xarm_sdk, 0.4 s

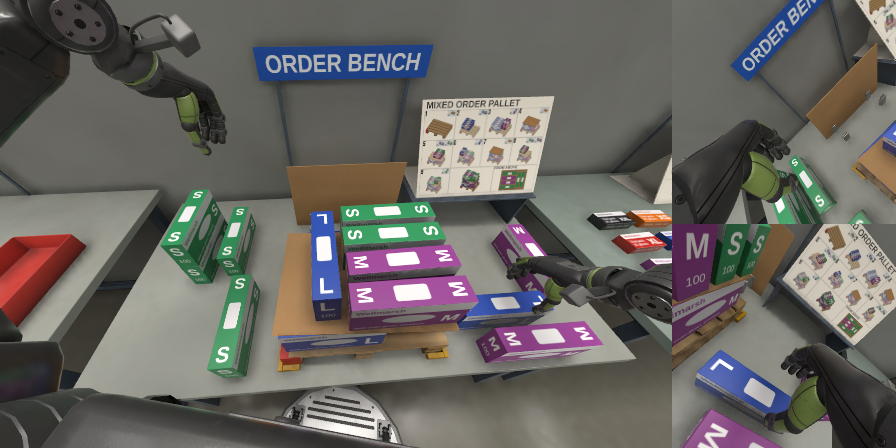R 398 -389 171, -1 -1 -100, 98 22 -1, 68, tips 15 5 125, 21 88 125, 4 88 125, -12 89 122, -27 89 109. L 471 302 448, 0 0 -100, -100 1 0, 30, tips 15 -24 124, 21 -69 125, 4 -69 126, -13 -70 122, -27 -72 109. Base. Camera 100 10 655, 68 9 -73, 14 -99 0
right.set_servo_cartesian([398.1, -388.8, 171.3, -179.4, 0.7, 102.5])
right.set_gripper_position(604)
right.move_thumb(14.9, 4.8, 124.5)
right.move_index(21.2, 87.9, 125.4)
right.move_middle(4.1, 88.3, 125.2)
right.move_ring(-12.4, 88.8, 121.8)
right.move_little(-27.0, 88.7, 109.3)
left.set_servo_cartesian([471.1, 301.6, 448.3, 179.9, 0.1, -90.4])
left.set_gripper_position(265)
left.move_thumb(14.9, -24.2, 124.3)
left.move_index(20.8, -68.9, 125.4)
left.move_middle(4.1, -69.4, 125.6)
left.move_ring(-12.6, -69.7, 121.9)
left.move_little(-27.2, -72.4, 109.2)
base.move(0.0, 0.0, 0.0)

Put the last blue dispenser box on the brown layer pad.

right.set_servo_cartesian([397.6, -389.2, 150.2, -179.6, 0.9, 102.5])
right.set_gripper_position(609)
right.move_thumb(14.9, 4.9, 124.5)
right.move_index(21.2, 88.0, 125.4)
right.move_middle(4.1, 88.0, 125.2)
right.move_ring(-12.4, 88.9, 121.8)
right.move_little(-27.4, 90.5, 109.1)
left.set_servo_cartesian([471.4, 301.7, 448.2, 179.9, 0.1, -90.4])
left.set_gripper_position(264)
left.move_thumb(15.1, -24.0, 124.3)
left.move_index(21.6, -68.9, 125.5)
left.move_middle(3.6, -68.8, 125.1)
left.move_ring(-12.6, -69.6, 121.9)
left.move_little(-27.3, -72.2, 109.2)
